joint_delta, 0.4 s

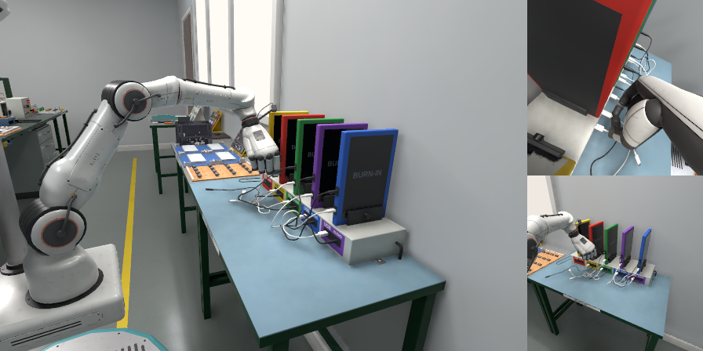R joints -17 30 67 -59 100 93, 730 98 116, 27 17 -95, -10 -97 -20, 0, tips 22 58 155, 26 76 158, 10 64 89, -14 61 80, -31 59 72. Torso joints 272. Base. Camera 187 -812 452, 47 83 -30, 88 -48 2

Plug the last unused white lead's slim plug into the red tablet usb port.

R498483526502481513503t503490499i500509499m499498511r500496513l501497511 B501500500
